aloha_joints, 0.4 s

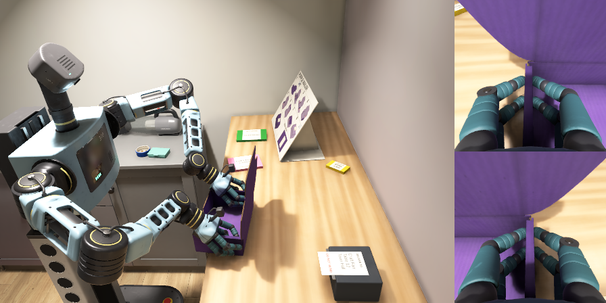R joints 83 39 -109 117 -156 76 11, 528 -128 884, 74 -8 -67, -11 -99 1, 4, tips 18 -10 129, 19 10 131, -19 10 131, -19 -11 129. L joints 99 32 -127 114 -155 58 19, 547 93 886, 76 -10 -65, -12 -99 2, 5, tips 19 8 129, 19 -13 129, -19 -14 129, -19 8 127. Torso joints 682. Base. Camera 643 -847 1643, -13 85 -51, 99 9 -9
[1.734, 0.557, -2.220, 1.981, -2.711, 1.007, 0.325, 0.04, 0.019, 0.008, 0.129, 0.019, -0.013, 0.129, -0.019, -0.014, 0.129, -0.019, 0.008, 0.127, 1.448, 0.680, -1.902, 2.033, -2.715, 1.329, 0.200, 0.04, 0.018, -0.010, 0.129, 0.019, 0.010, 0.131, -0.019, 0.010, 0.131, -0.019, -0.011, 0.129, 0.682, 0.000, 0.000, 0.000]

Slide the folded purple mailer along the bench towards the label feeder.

[1.682, 0.555, -2.234, 1.971, -2.840, 1.027, 0.390, 0.00, 0.019, 0.008, 0.128, 0.019, -0.010, 0.128, -0.019, -0.011, 0.128, -0.019, 0.008, 0.127, 1.436, 0.670, -1.915, 2.028, -2.754, 1.333, 0.220, 0.00, 0.018, 0.003, 0.123, 0.019, -0.014, 0.117, -0.019, -0.014, 0.117, -0.019, 0.009, 0.119, 0.680, 0.000, 0.000, 0.000]
